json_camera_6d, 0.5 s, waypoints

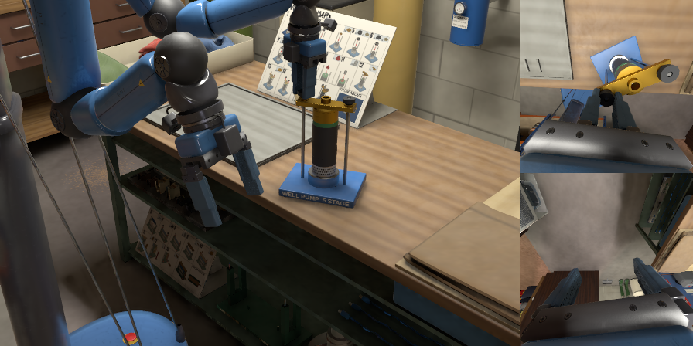R -40 44 961, 31 91 27, 58 -41 71, 94. L 99 -186 1445, 2 87 49, 58 39 -72, 25. Base. Camera 794, -2 -87 -49
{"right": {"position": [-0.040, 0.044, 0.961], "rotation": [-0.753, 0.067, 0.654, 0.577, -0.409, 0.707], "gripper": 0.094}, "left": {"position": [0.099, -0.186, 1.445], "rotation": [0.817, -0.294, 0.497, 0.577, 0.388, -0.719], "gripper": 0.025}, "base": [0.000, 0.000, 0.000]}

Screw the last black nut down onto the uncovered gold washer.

{"right": {"position": [-0.040, 0.043, 0.962], "rotation": [-0.754, 0.067, 0.654, 0.577, -0.408, 0.707], "gripper": 0.094}, "left": {"position": [0.099, -0.184, 1.446], "rotation": [0.986, -0.098, 0.136, 0.167, 0.477, -0.863], "gripper": 0.035}, "base": [0.000, 0.000, 0.000]}
